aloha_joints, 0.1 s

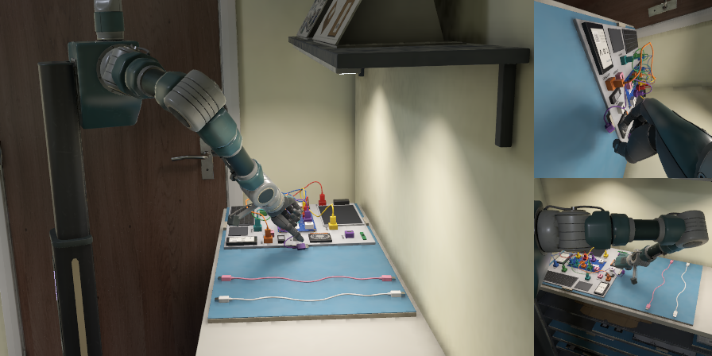R joints 64 79 -114 107 -79 -7 92, 448 -298 58, 61 -17 -77, 25 97 -1, 9, tips 15 30 124, 16 64 125, 6 44 74, -10 40 66, -21 39 60. Torso joints 855. Camera -222 -1780 593, 36 91 -23, 93 -37 -3
[1.116, 1.376, -1.994, 1.874, -1.377, -0.124, 1.614, 0.09, 0.015, 0.030, 0.124, 0.016, 0.064, 0.125, 0.006, 0.044, 0.074, -0.010, 0.040, 0.066, -0.021, 0.039, 0.060, 0.855]

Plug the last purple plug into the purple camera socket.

[1.294, 1.355, -2.174, 1.911, -0.805, -0.158, 1.164, 0.07, 0.015, 0.029, 0.124, 0.016, 0.065, 0.125, 0.006, 0.044, 0.075, -0.010, 0.040, 0.067, -0.020, 0.039, 0.060, 0.856]
